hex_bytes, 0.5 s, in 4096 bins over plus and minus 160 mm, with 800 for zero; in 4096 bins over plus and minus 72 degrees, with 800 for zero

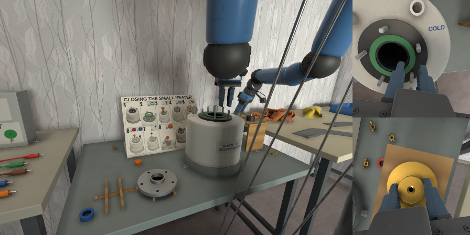R 370 222 933, -27 93 26, 70 0 72, 41. L 209 125 679, -1 100 1, 100 1 7, 24. Base. Camera 394, 1 27 96, 100 -2 0

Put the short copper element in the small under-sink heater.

9117F454E800800800AB96194AC7637FD7F3B2D42A800800800
